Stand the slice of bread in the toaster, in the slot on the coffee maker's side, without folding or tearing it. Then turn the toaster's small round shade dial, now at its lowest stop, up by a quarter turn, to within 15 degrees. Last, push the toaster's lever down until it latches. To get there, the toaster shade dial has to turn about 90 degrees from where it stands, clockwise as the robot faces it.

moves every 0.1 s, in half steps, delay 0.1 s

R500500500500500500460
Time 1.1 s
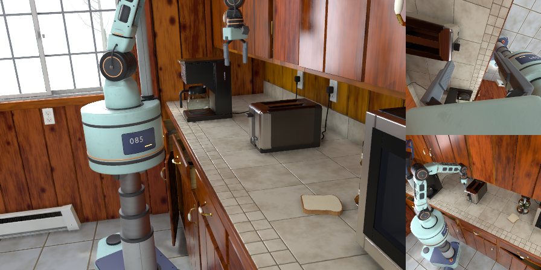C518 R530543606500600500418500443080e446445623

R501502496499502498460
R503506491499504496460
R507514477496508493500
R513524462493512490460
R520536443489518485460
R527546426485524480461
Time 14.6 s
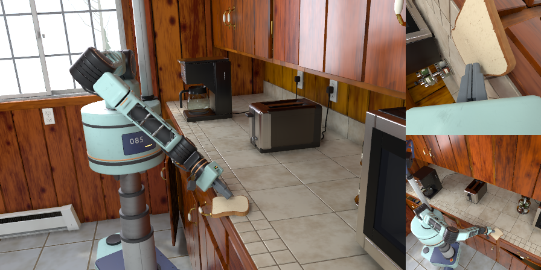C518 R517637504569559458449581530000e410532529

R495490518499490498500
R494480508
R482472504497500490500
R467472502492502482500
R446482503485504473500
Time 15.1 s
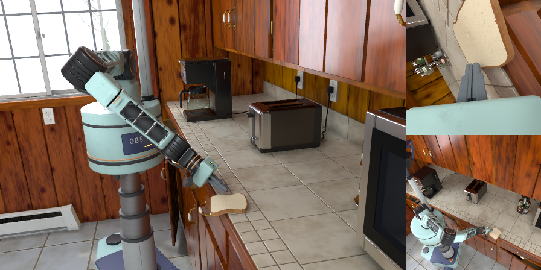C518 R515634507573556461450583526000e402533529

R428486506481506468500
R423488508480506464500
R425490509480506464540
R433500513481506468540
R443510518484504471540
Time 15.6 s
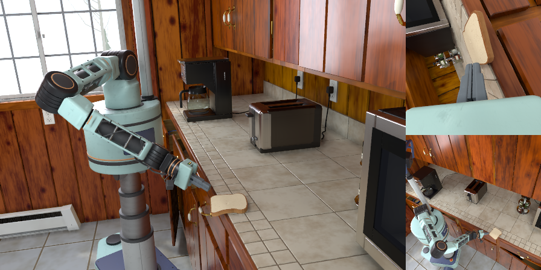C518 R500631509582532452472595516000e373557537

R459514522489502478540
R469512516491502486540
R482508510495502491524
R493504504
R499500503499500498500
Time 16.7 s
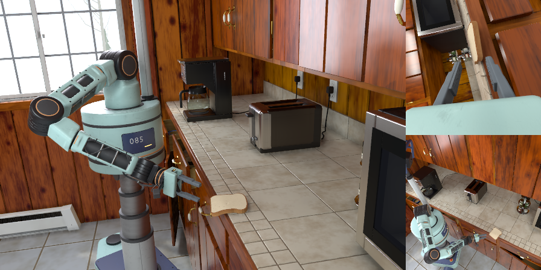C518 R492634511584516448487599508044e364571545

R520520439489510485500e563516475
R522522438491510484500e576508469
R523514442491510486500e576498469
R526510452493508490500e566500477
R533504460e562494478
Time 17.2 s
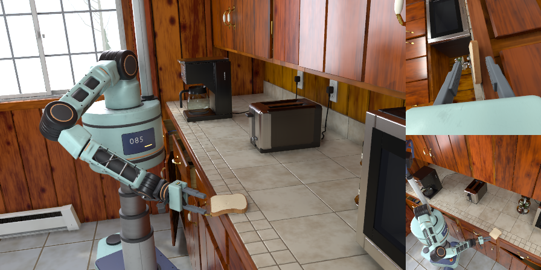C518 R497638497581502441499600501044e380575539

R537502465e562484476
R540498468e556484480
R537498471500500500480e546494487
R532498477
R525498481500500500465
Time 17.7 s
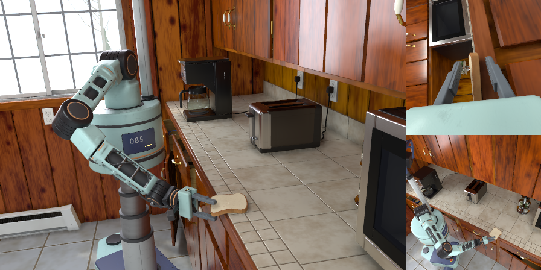C518 R506639489580500440500600500044e391573536

R519496488
R514494491
R507492496500500500497
R506492498
R502492499
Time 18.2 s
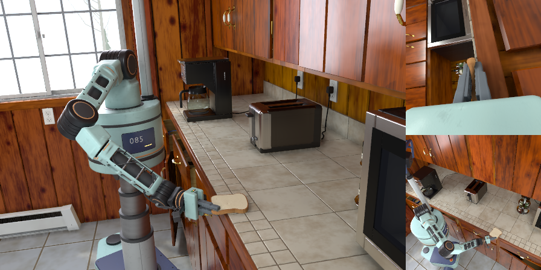C518 R509638487580500440500600500004e394573535

hold
hold
hold
R500496500499500504500
R503490501496498508500
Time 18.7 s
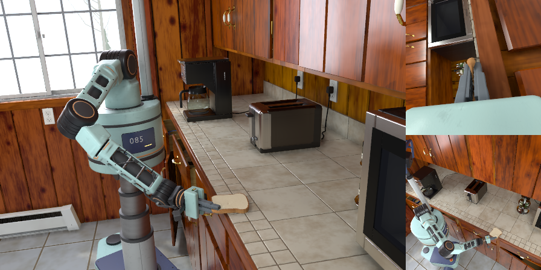C518 R509637487580500440500600500003e394572535

R508482504493496517500
R510474505489496525500
R513468506485494532500
R515462508483494537500
R522458510481492538500
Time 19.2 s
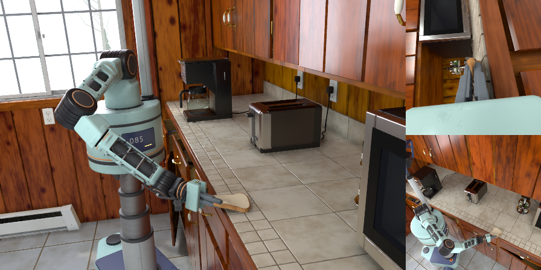C518 R511632488581509442484598492003e395563532

R528456514481490538500
R533456517479488538500
R537454517479488538500
R540452521479488538500
R542452526478486536500
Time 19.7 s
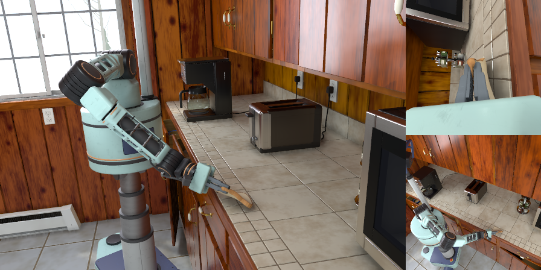C518 R519622491581525446456585473003e407537529

R537448536478482535500
R532444548478480530500
R525438563477474526500
R521434577478470524500
R515432586478468522500
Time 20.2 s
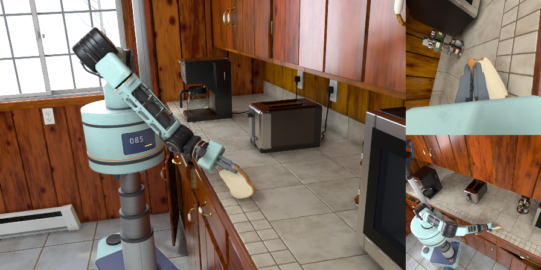C518 R525611501582534453445569453003e417518531

R514430590477468520500
R514430590477466520500
R514430590477466520500
R514432590477466520500
R514432590477466520500
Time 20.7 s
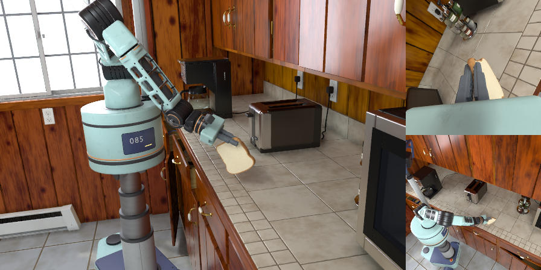C518 R528596520586541468450550429002e422496539

R512432591477466520500
R512432589477466520500
R510432589477466520500
R512434589477466520500
R512436591479466519500
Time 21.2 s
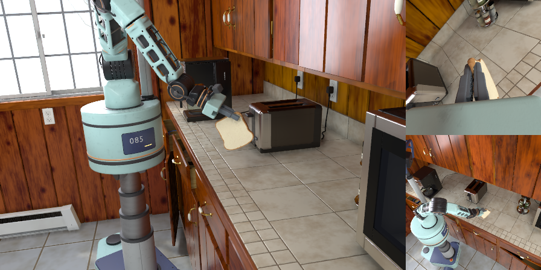C518 R531581540585549482465529411002e426475554

R513438592479466519500
R517444598482468514500
R523454604484472509500
R530468614487476504500
R537478622489478499500
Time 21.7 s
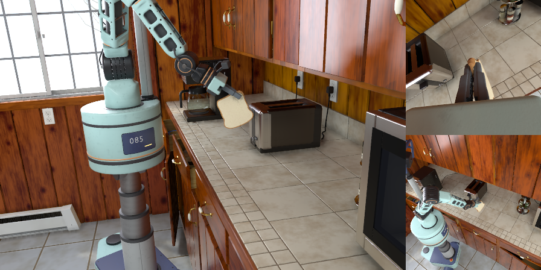C518 R535568564582557495486511402002e430458573

R541484628492480496500
R542486629494480496500
R543486627494480496500
R544488629494480496500
R544488629494480494500
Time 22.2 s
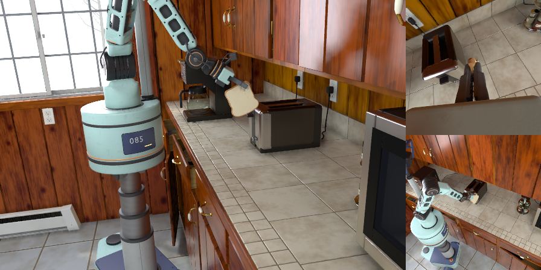C518 R545565592584555505502506400002e441454585

R541488628494482494500
R538488618494484494500
R534490605494484496500
R525492578495488497500
R517494551497492499500
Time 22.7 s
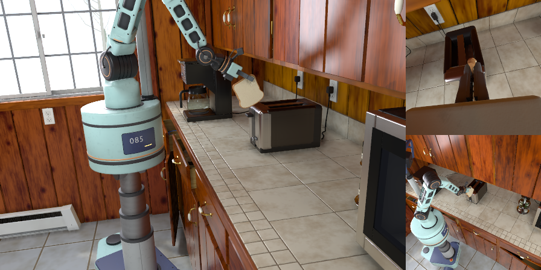C518 R553563616585552513514501401002e451454595

R507496527
hold
hold
hold
hold
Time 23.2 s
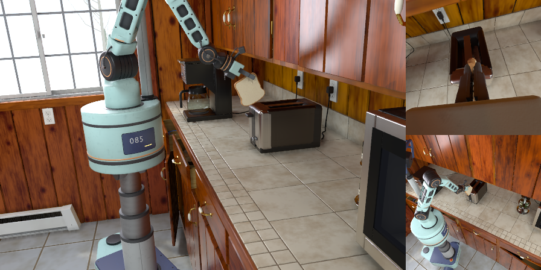C518 R554563620584552514516500401002e452453596

hold
R509498508501500496500
R520496517501500489500
R538492532503500482500
R555490545504500473500
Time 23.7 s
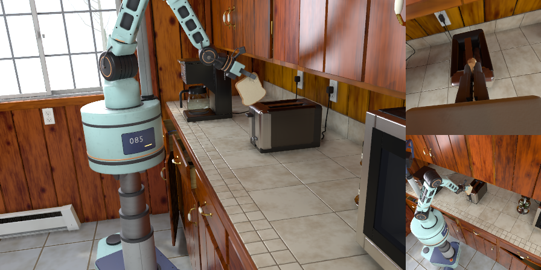C518 R557562622587547514516500401002e455455596

R564486555505500469500
R569486558506500467500
R566486556504500467500
R561486552505500469500
R549492541503500476500
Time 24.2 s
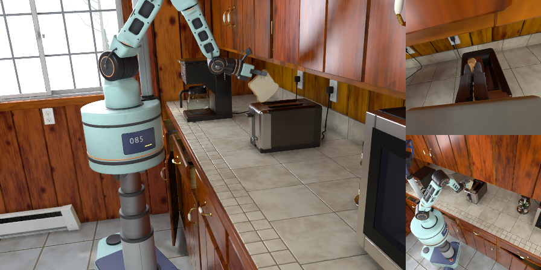C518 R572560634596525516516500401002e471466596

R536500528503500484500
R533512517501500491500
R533522510
R538530507e535542491
R538534507
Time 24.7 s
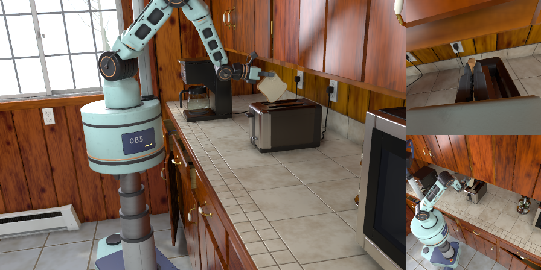C518 R580563639597518516516500401002e480474595

R536536507499500504500
R534538508499500509500
R530544507496500520500
R522548503495500531500
R514552504494500540500
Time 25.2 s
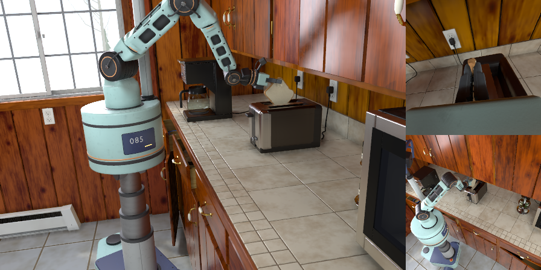C518 R587571640596525516516500401002e485480596

R512552505493500542500
R510552505493500544500
R507550502493500542500
R505538503495500535500
R501524504497500524520
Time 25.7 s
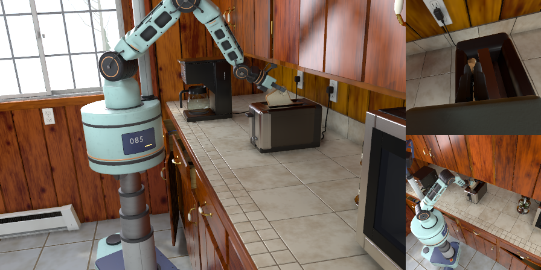C518 R590583640583554514516500401002e486477604

R501512502498500513500
hold
hold
hold
hold
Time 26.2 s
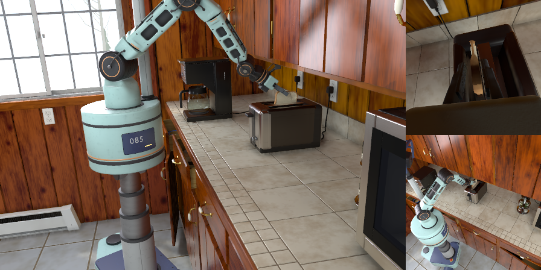C518 R590585641578561513516500401026e486476609

hold
hold
hold
hold
hold
